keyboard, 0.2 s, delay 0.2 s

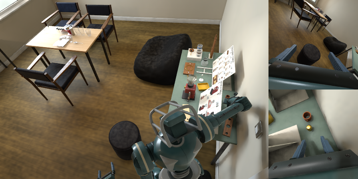R 712 1422 925, 23 87 45, 89 0 -45, 50. L -401 1360 374, -27 35 90, 86 -32 39, 110. Base. Camera 2224, -10 76 64, 99 13 0

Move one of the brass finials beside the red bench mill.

R> d5 f11 w20 i2 l1
